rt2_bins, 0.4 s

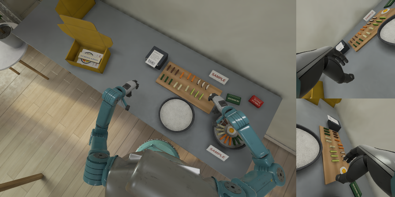R 466 -235 147, 5 2 -100, 93 38 6, 56, tips 15 11 125, 21 82 125, 4 82 125. L 464 235 148, 5 -2 -100, -93 37 -6, 42, tips 15 -19 124, 21 -75 125, 4 -76 125. Base. Camera 198 45 1066, 25 10 -96, 20 -98 -5

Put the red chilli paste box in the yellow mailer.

0 128 128 128 128 128 128 106 128 128 128 128 128 128 128 128 128 128 128 128 128 128 128 142 128 128 128 128 128 128 128 128 128 119 83 130
